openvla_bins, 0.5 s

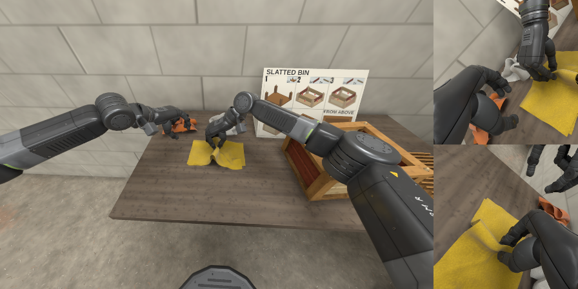R -5 9 601, 1 71 70, -100 -6 8, 0, tips 12 34 124, 20 49 125, 5 50 125, -10 43 56, -22 42 51. L -133 -50 541, 20 51 83, -61 73 -30, 40, tips 15 -19 124, 24 -74 125, 6 -74 125, -10 -40 66, -21 -39 59. Base. Head 3 35. Camera 468, -1 -71 -70

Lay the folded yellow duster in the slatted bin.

128 109 109 128 128 128 0 128 128 128 128 128 128 128 128 128 128 128 128 128 128 128 128 128 128 128 128 128 107 128 128 128 128 128 128 128 128 128 128 128 128 128 128 128 128 128 128 128 128
